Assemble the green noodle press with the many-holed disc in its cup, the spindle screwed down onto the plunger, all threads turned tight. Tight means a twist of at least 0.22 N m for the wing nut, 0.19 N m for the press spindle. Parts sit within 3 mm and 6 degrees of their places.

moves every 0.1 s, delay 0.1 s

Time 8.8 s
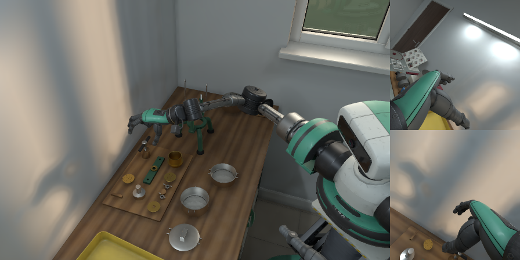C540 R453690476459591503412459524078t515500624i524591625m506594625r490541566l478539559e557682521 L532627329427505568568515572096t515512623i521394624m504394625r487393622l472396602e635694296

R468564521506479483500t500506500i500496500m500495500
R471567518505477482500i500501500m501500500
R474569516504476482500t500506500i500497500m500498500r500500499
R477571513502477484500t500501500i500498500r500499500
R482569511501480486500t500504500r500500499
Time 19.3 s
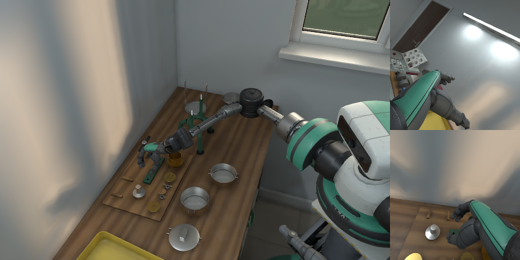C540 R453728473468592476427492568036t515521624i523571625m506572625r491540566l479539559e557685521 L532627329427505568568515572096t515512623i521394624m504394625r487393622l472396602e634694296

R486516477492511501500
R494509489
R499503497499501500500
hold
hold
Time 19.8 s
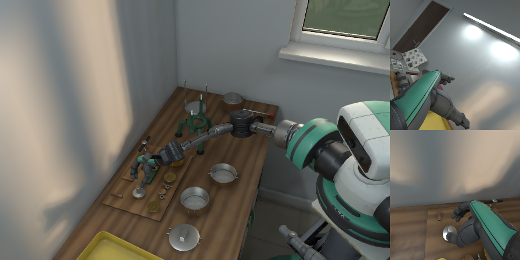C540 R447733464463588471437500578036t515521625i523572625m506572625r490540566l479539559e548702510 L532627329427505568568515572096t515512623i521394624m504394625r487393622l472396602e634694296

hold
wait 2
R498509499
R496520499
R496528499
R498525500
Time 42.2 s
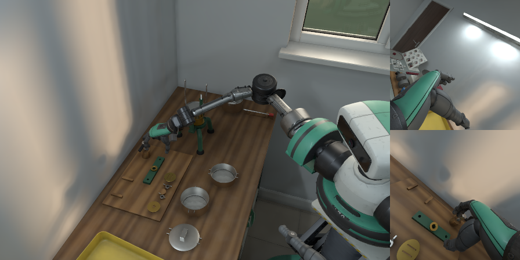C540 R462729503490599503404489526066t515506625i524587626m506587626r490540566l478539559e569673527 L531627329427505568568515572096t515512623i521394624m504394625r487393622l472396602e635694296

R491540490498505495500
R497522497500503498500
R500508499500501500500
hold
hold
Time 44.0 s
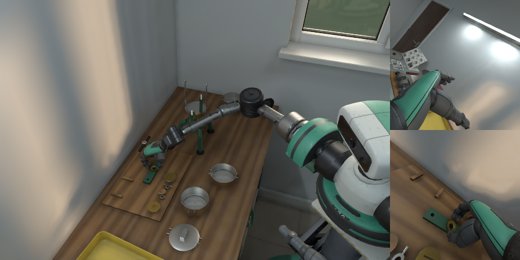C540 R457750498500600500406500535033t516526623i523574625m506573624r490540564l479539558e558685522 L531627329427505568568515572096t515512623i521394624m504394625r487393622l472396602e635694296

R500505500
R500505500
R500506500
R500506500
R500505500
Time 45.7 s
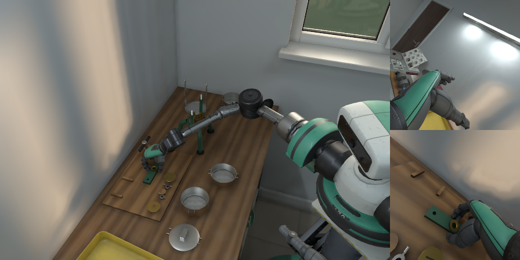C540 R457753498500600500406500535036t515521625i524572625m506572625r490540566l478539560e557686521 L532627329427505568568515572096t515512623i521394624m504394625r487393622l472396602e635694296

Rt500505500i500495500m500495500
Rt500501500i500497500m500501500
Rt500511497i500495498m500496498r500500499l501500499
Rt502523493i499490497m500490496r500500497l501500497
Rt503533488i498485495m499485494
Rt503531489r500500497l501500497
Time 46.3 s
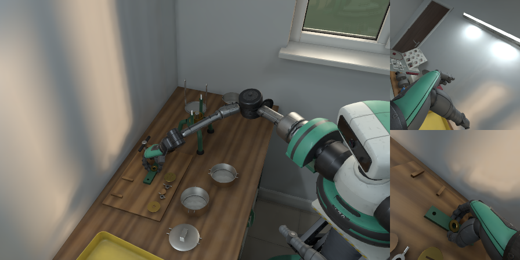C540 R457753498500600500406500535027t515526624i524567625m506568625r490540564l479539558e557686521 L532627329427505568568515572096t515512623i521394624m504394625r487393622l472396602e635694296

Rr500500497l501500497
Ri498484496
Rr500500497l500500498
Rl500500498
R500494500i498485495r500501497
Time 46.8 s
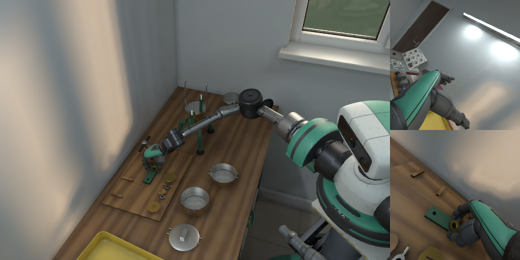C540 R457753498500600500406500535026t515526624i524567626m505567625r490540560l479539554e557686521 L532627329427505568568515572096t515512623i521394624m504394625r487393622l472396602e635694296

R501481501
R502463503500499502500l500501499
R508443510501498506500
R516433518503497511500r499501499l500501499
R524433528506497515500
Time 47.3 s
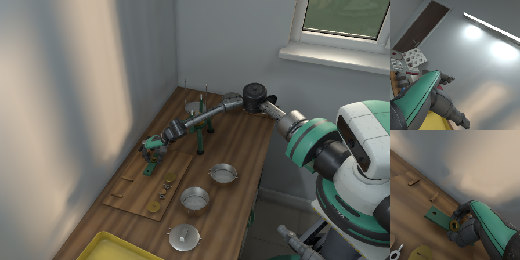C540 R459738500495600501406495534026t515526624i523567625m505567625r490541557l479540552e561681524 L531627329427505568568515572096t515512623i521394624m504394625r487393622l472396602e635694296

R529439534507498516500e553455514
R532444539507498514500m500486495r500501499l500501499
R534449543506498509500
R535453547504499501500
R535456550500500493500
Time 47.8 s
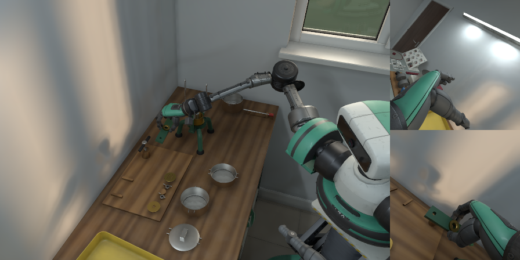C540 R473710519473596512409471528026t515526624i523567625m506567625r490542556l478541551e587660530 L531627329427505568568515572096t515512623i521394624m504394625r487393622l472396602e635694296

R535459553496502487500e528489498
R536465554493502484500e519500501
R538474555491503484500
R536486551492504487500
R527503537495504492500
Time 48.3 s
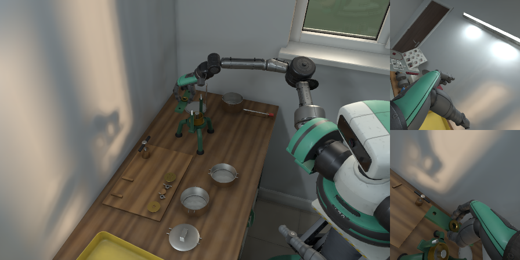C540 R492694545494600503406494533026t515526624i523567625m506567625r490542556l478541551e601655529 L531627329427505568568515572096t515512623i521394624m504394625r487393622l472396602e635694296

R516513521498502496500
R506511508499501498500
hold
R500499500
hold
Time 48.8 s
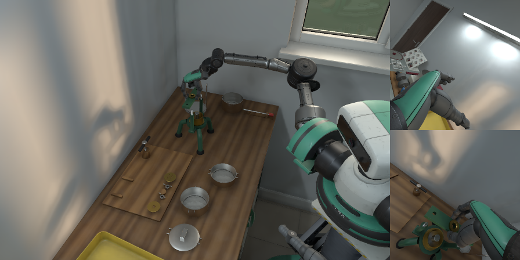C540 R498698553500600499407500536026t515526624i523567625m506567625r490542556l478541551e604657530 L531627329427505568568515572096t515512623i521394624m504394625r487393622l472396602e635694296

hold
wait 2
R507499496501499500500
R513501494502499501500
R515503494
R512505496502500501500
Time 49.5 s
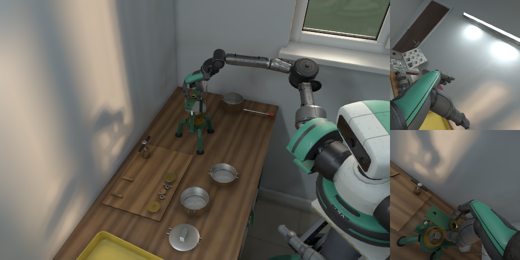C540 R500698552500600501406499535026t515526624i523567625m506567625r490542556l478541551e607657529 L531627329427505568568515572096t515512623i521394624m504394625r487393622l472396602e635694296

R506507498
R502507499
hold
hold
hold
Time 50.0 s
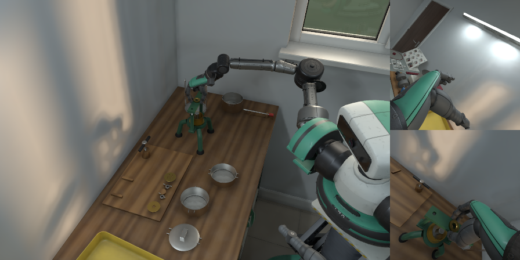C540 R503702551499600503406498535026t515526624i523567625m506567625r490542556l478541551e610657529 L531627329427505568568515572096t515512623i521394624m504394625r487393622l472396602e635694296

hold
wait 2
R500500500
R501502500
R501503500
R501503499
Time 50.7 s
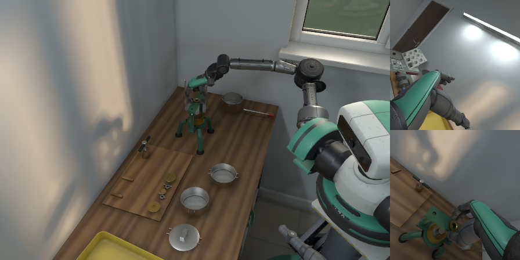C540 R503703551499600502406498535026t515526624i523567625m506567625r490542556l478541551e610657529 L531627329427505568568515572096t515512623i521394624m504394625r487393622l472396602e635694296

R500504499
R500505499
R501504500
R501503500
R501503500
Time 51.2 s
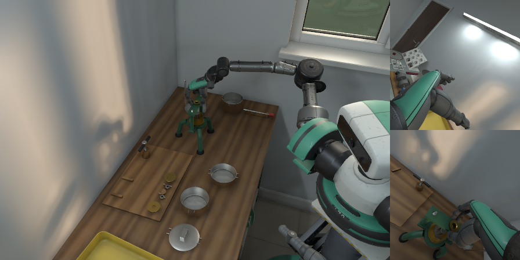C540 R503706551499600502406498535026t515526624i523567625m506567625r490542556l478541551e610657529 L531627329427505568568515572096t515512623i521394624m504394625r487393622l472396602e635694296

R500504499
R500505499
R501504500
R501498500
hold
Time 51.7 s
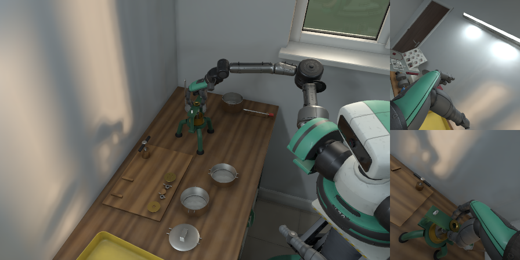C540 R503707551498600503406498535026t515526624i523567625m506567625r490542556l478541551e610658529 L532627329427505568568515572096t515512623i521394624m504394625r487393622l472396602e635694296

hold
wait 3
R500500500t502522493i499489496m500490496
Rt500507499i500497499m500497499
Rt500499500i500501500m500501500
Rt500499500i500501500m500501500
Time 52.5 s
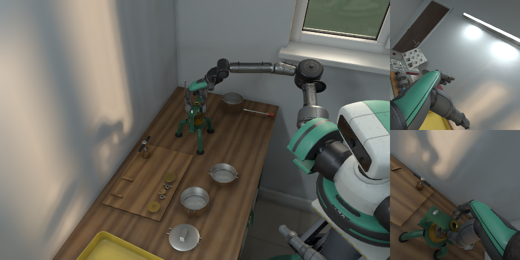C540 R503707551499600502406498535027t515526624i524568625m506568625r490542556l478541551e610658529 L531627329427505568568515572096t515512623i521394624m504394625r487393622l472396602e635694296

Rt500498500i500502500m500502500
Rt500498500i500502500m500502500
Rt500494500i500506500m500506500r500499502l500499501
Rr500499504l500499503
hold
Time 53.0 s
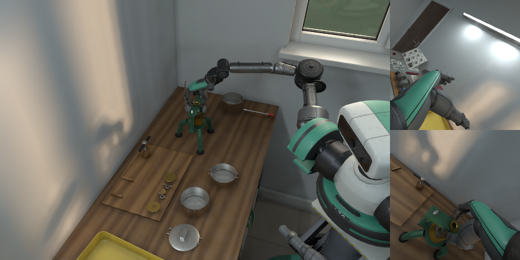C540 R503707551499600502406498535038t515520625i524573625m506573626r490542557l478541552e610658529 L531627329427505568568515572096t515512623i521394624m504394625r487393622l472396602e635694296

Rt500499500r500499506l501499505
Rr500499505
Rr500499505l500500503
Rr500500502l500500502
Rr500500502l500500502
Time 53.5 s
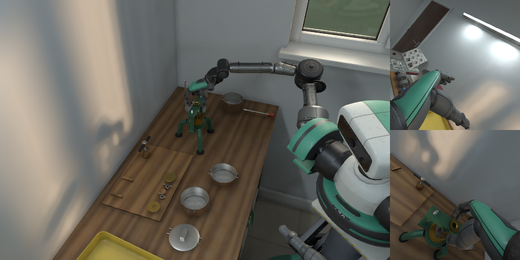C540 R503707551499600502406498535042t515518625i524575625m506575626r490540565l478540558e610658529 L531627329427505568568515572096t515512623i521394624m504394625r487393622l472396602e635694296

Rr500500501
hold
R500491500
R500477500
R496466489502498502500e500499500
R488462471505494506500e499507503
R480472453509490512500e501518506
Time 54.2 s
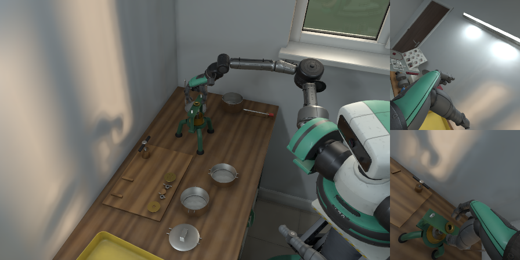C540 R503700550498600503406497534042t515518625i524575625m506575626r490540566l478539559e610657529 L531627329427505568568515572096t515512623i521394624m504394625r487393622l472396602e635694296

R476490442512488518500e504517505
R475507436513486521500e504512503
R476518435511485521500e499510504
R477524435507485517500e487515506
R477527436503486511500
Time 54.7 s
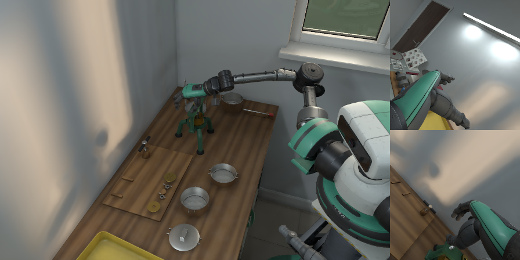C540 R490696523468593519407466511042t515518625i524575625m506575626r490540566l478539559e611663531 L531627329427505568568515572096t515512623i521394624m504394625r487393622l472396602e635694296

R476530438500486505500e464511504
R477532440499487502500
R479535442498487498500
R480536443497488493500
R479539446497489485500
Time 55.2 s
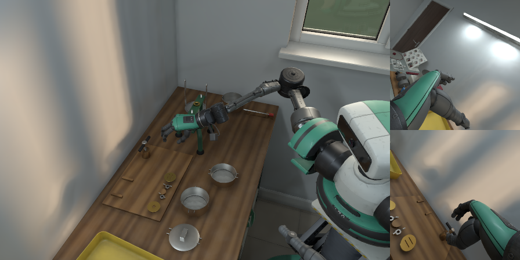C540 R478711492456589511410457489042t515518625i524575625m506575626r490540566l478539559e594670533 L531627329427505568568515572096t515512623i521394624m504394625r487393622l472396602e635694296

R479542447497490477500
R481547450497490474500
R484551454498491475500
R488548465499493481500
R493541478499496489500
